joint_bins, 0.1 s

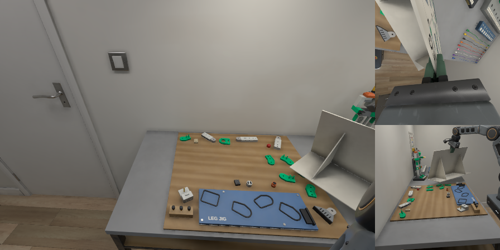R joints 48 16 73 -3 64 95, 421 -407 306, 28 -37 -89, 55 -70 46, 3. Torso joints 356. Base. Camera 28 173 622, 82 6 -57, 7 -100 0

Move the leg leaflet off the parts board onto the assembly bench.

136 138 115 130 131 125 0 128 128 128 128
